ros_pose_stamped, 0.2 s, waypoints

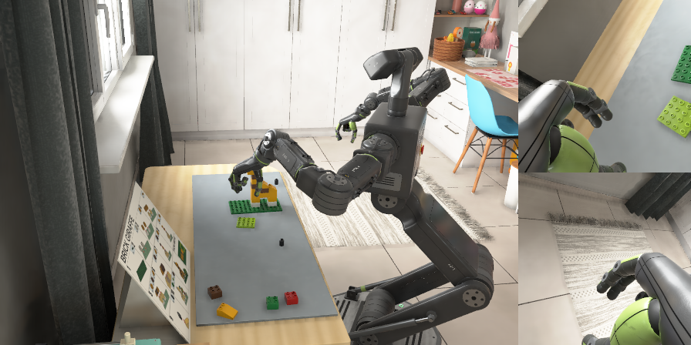R 300 -556 90, 0 2 -100, 97 -24 0, 50, tips 15 14 124, 24 79 125, 6 79 126, -10 40 66, -21 39 60. L 418 321 186, 1 -1 -100, -100 9 -1, 49, tips 14 -14 124, 24 -79 125, 6 -79 125, -10 -40 66, -21 -39 59. Base. Camera -180 1697 911, 34 -85 -40, -92 -38 1
right_pose: {position: {x: 0.3000, y: -0.5562, z: 0.0904}, orientation: {x: -0.788, y: -0.615, z: -0.007, w: 0.008}}
right_gripper: {position: 0.0496}
right_thumb: {thumb_x: 0.0152, thumb_y: 0.0144, thumb_z: 0.1239}
right_index: {index_x: 0.0237, index_y: 0.0787, index_z: 0.1253}
right_middle: {middle_x: 0.0061, middle_y: 0.0793, middle_z: 0.1256}
right_ring: {ring_x: -0.0099, ring_y: 0.0404, ring_z: 0.0659}
right_little: {little_x: -0.0209, little_y: 0.0390, little_z: 0.0597}
left_pose: {position: {x: 0.4184, y: 0.3211, z: 0.1865}, orientation: {x: 0.676, y: -0.737, z: 0.008, w: 0.001}}
left_gripper: {position: 0.0494}
left_thumb: {thumb_x: 0.0144, thumb_y: -0.0144, thumb_z: 0.1240}
left_index: {index_x: 0.0238, index_y: -0.0789, index_z: 0.1252}
left_middle: {middle_x: 0.0058, middle_y: -0.0787, middle_z: 0.1250}
left_ring: {ring_x: -0.0097, ring_y: -0.0402, ring_z: 0.0662}
left_little: {little_x: -0.0210, little_y: -0.0390, little_z: 0.0595}
base: {forward: 0.0000, left: 0.0000, turn_left: 0.000}

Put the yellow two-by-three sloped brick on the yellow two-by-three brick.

right_pose: {position: {x: 0.3001, y: -0.5562, z: 0.0903}, orientation: {x: -0.788, y: -0.615, z: -0.007, w: 0.008}}
right_gripper: {position: 0.0492}
right_thumb: {thumb_x: 0.0154, thumb_y: 0.0145, thumb_z: 0.1239}
right_index: {index_x: 0.0236, index_y: 0.0789, index_z: 0.1253}
right_ring: {ring_x: -0.0100, ring_y: 0.0405, ring_z: 0.0661}
right_little: {little_x: -0.0206, little_y: 0.0390, little_z: 0.0597}
left_pose: {position: {x: 0.4085, y: 0.3572, z: 0.1800}, orientation: {x: 0.735, y: -0.678, z: 0.004, w: 0.000}}
left_thumb: {thumb_x: 0.0145, thumb_y: -0.0145, thumb_z: 0.1240}
left_index: {index_x: 0.0238, index_y: -0.0787, index_z: 0.1252}
left_middle: {middle_x: 0.0059, middle_y: -0.0794, middle_z: 0.1249}
left_ring: {ring_x: -0.0098, ring_y: -0.0403, ring_z: 0.0662}
left_little: {little_x: -0.0207, little_y: -0.0389, little_z: 0.0595}
